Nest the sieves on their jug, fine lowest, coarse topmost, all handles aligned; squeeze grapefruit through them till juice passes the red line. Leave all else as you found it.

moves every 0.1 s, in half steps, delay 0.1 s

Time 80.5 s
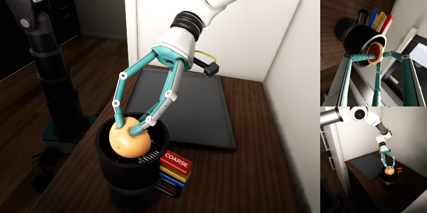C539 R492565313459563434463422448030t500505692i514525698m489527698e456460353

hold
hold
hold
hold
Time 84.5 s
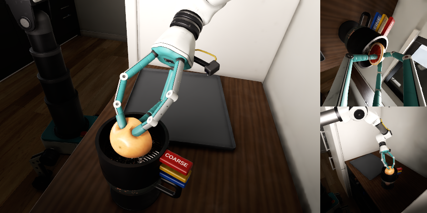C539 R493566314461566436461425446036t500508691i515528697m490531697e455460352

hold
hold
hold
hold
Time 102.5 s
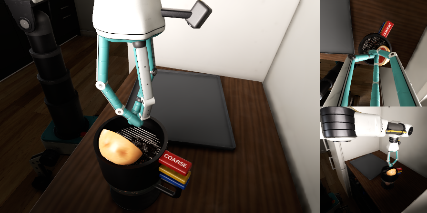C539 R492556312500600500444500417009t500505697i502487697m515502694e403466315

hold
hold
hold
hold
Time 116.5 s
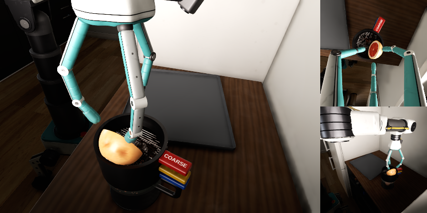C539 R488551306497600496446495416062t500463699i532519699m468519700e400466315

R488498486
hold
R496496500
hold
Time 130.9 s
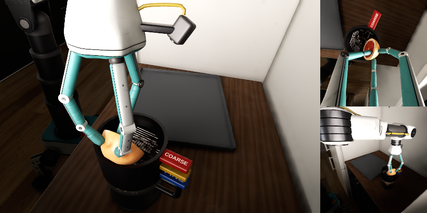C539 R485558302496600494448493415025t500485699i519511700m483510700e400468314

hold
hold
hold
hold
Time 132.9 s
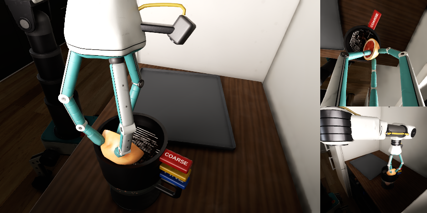C539 R485558302496600494448493415025t500485699i519511700m483510700e400468314

hold
hold
hold
R499492506496500500500
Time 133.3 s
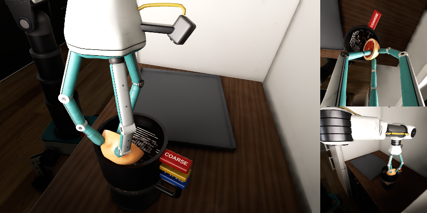C539 R485558302496600494448493415025t500485699i519511700m483510700e400468314

R501488508492498501500
R505484513486496502500e515488506
R506482517477494505500e525484509
R507484523469490508500e536468516
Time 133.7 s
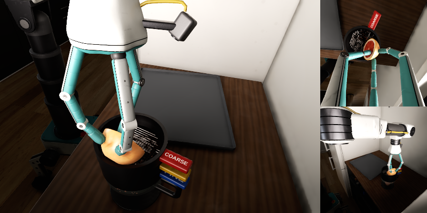C539 R485557302496599491449490415025t500485699i519511700m483510700e400467315

R509488525460488511500e551458524
R511492529454486515500e568448534
R510494531449484518500
R510498533447484522500
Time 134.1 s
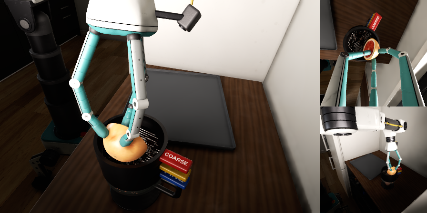C539 R487555303492596475454474415025t500485699i519511700m483510700e407461318

R510500533447484522500
R512504532447484524500
R511508529447484524500
R509510527449486524500
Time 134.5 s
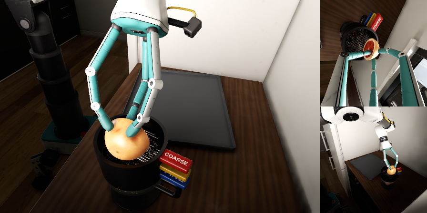C539 R488555307484582445467443425025t500485699i519510700m484510700e423452328

R507512525453488521500
R505512523462490518500e589522565
R504514519468492516500e569538545
R502514514476496511500e546542524
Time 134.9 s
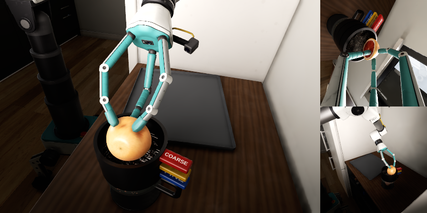C539 R490556309480564426479424439025t500485699i519510700m484510700e441450341

R499514508485498508500i482490494e529540510
Rt500508497i486493495m513492495e514526502
Rt500498499i496498498m502498498
Rt500491500i502502499m495502499
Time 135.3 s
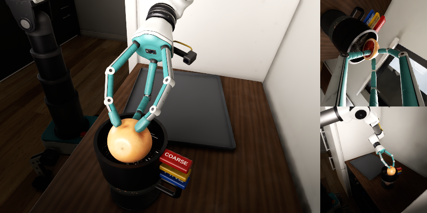C539 R490558310478553418486415449025t500485699i519510700m484510700e447456344

Rt500491500i503502499m495503499
Rt500493500i503502500m495504500
Rt500498500m498502500
hold
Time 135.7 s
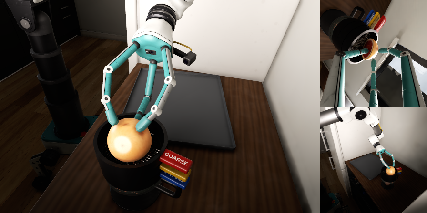C539 R490558310478553418486415449038t500474699i522512699m478512699e447456344

hold
hold
hold
hold
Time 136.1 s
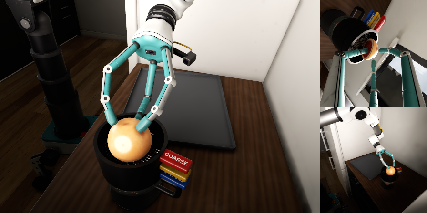C539 R490558310478553418486415449039t500474699i522513699m477513699e447456344

hold
hold
hold
hold
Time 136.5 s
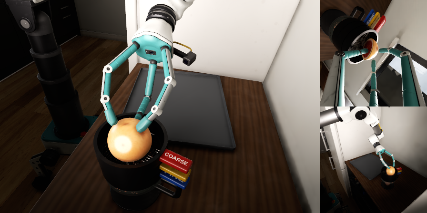C539 R490558310478553418486415449039t500474699i522513699m477513699e447456344

hold
hold
hold
hold
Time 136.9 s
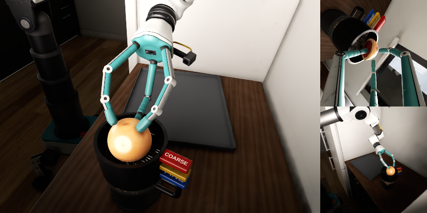C539 R490558310478553418486415449039t500474699i522513699m477513699e447456344

R501496510
R502496518
R505496527502500498500
R506496533506500497500
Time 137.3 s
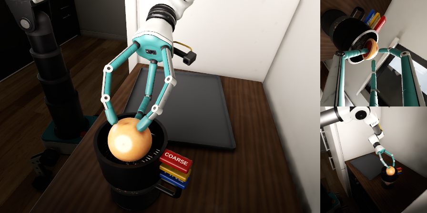C539 R490558311478553418486415449039t500474699i522513699m477513699e448456345

R506494535515500496500t500501500
R506492537523500495500
R506492537527500493500
R506490535531500492500t500503500i498499500m502499500
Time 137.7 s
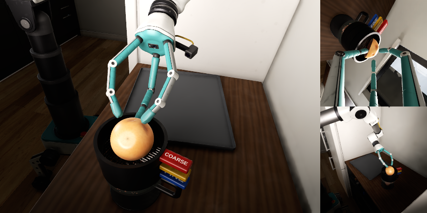C539 R492558316479558421485419444039t500474699i522513699m477513699e447455344

R505480529531500492500t500505500i496498500m504498500
R503470523531500490500t500505500
R501458510533500490500t500505500i496498500m504498500e428494443
R496456500540500489500t500505500i496498500m504498500
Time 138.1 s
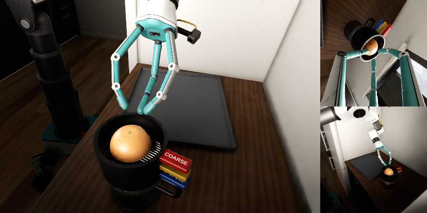C539 R493557321482571432481430431031t500479699i519511699m481511699e440452339

R494456485546500487500t500505500i496498500m504498500
R491462477554500486500t500505500i496498500m503498500
R490472467558500485500t500505500i497498500m503498500
R489484458562500483500t500505500i497498500m503498500
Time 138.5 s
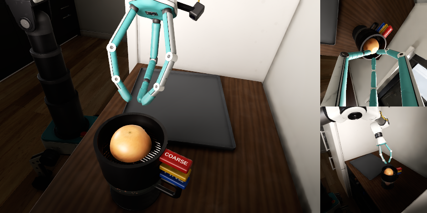C539 R493551321487586451477449417019t500486699i514509699m485509699e425453328

R489494454558500483500t500505500i497498500m503498500
R489500454552500484500t500505500i497498500m503498500
R491502461544500487500t500505500i497498500m503498500
R490502467535500490500t500505500i497498500m503498500
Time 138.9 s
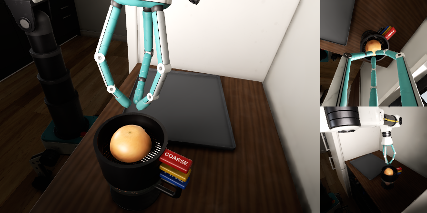C539 R492551316495598481474480405009t500492699i510506699m489506699e408462318

R491502475527500493500i497498500m504498500
R492500481519500494500i496498500m504498500
Ri496498500m504498500
Ri496497500m504497500
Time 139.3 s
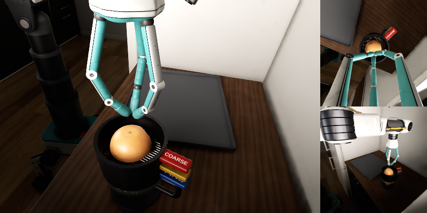C539 R491552312500600498474498404001t500496700i507504700m493505700e402468315

R498498502i495497500m505497500
Rt500506498i494496497m506496497
Ri493496497m506496497
Rm506496497
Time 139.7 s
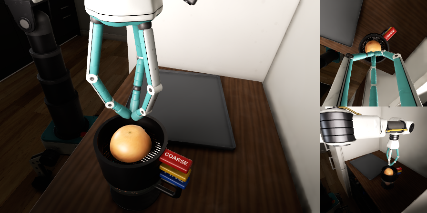C539 R491552311501600500474501404000t500495700i506503701m494504701e401469314

hold
hold
hold
hold
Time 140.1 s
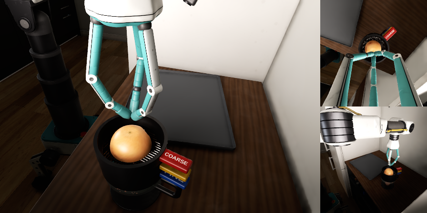C539 R491552311501600500474500404000t500496700i505504700m494503700e401469314

hold
hold
hold
Rt500505498m506497498
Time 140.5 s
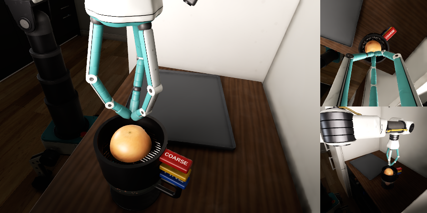C539 R491552311501600500474500404000t500496700i505504700m494503700e401469314

hold
hold
Ri494497497
hold
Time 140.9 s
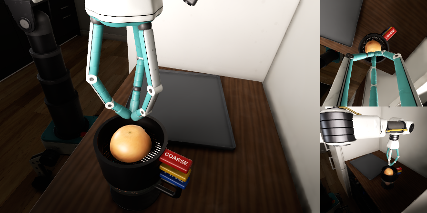C539 R491552311501600500474500404000t500496700i505504700m494504700e401469314

hold
hold
Ri495497498
Rm505497497
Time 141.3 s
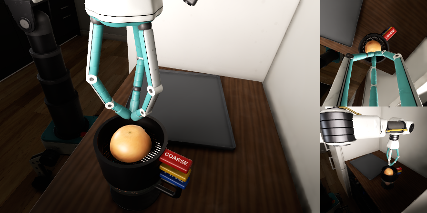C539 R491552311501600500474500404000t500496700i505504700m494504700e401469314

Rt500504498
hold
hold
Rm505497498
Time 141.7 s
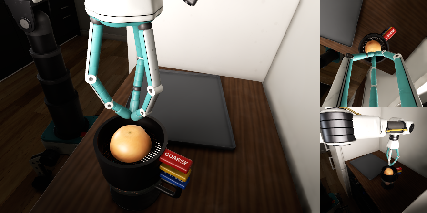C539 R491552311501600500474500404000t500496699i505504700m494504699e401469314

hold
hold
hold
hold
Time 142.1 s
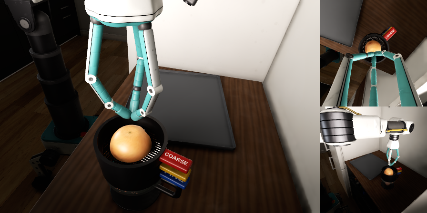C539 R491552311501600500474500404000t500496699i505504700m494504699e401469314

hold
hold
hold
hold
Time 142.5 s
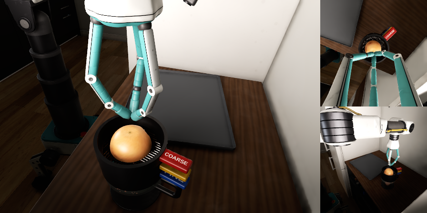C539 R491552311501600500474500404000t500496699i505504700m494504699e401469314

hold
hold
hold
R496506503
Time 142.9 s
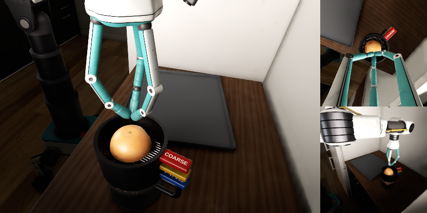C539 R491552311501600500474500404000t500496699i505504700m494504699e401469314

R494516503t500503498
R492532503500498502500
R492542503i495498498e504518498
R492542503
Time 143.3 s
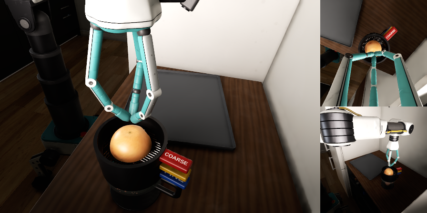C539 R491554311501600500474500404000t500496699i505504700m494504699e401469314

R492536503t500504499
R494528501
R494522501
R496520502
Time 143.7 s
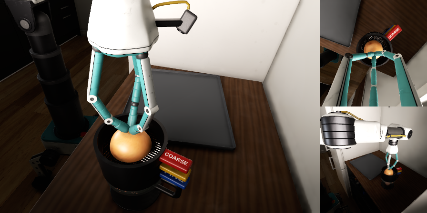C539 R490560311500600500474500403000t500496699i505504699m494504699e402471314

R498518502
R498520502t500508497i491495496m509495496e510494503
R496524502t500515494i482489491m518489491
R496530500t500521491i475484487m526484487
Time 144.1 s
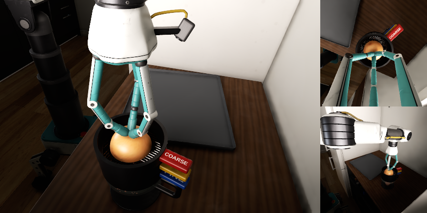C539 R490563311500600500474500403000t500497699i505505699m494504699e402471314

R496534500
R496538498
R494544497500500502500t500520492
R494550497t500521492i475483488m525483488
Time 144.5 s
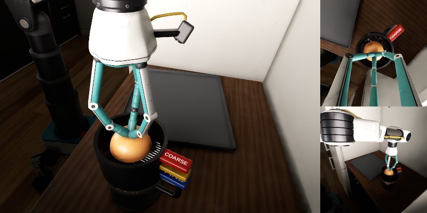C539 R490564312501600500474500403000t500498697i504505698m496505698e403470315

R495554495
R495558495
R495562493
hold
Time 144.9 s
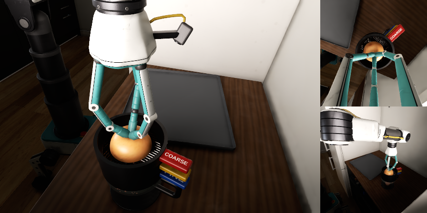C539 R490565312502600499474500403000t500499697i503506698m496505698e404470315

hold
Ri476482488
hold
hold
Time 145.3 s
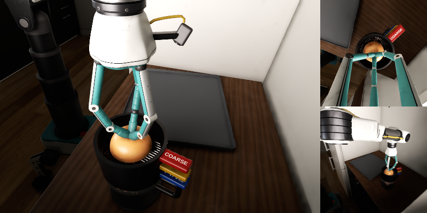C539 R490565312502600499475500403000t500499697i503506698m496505697e404470315

hold
hold
R493558493
hold
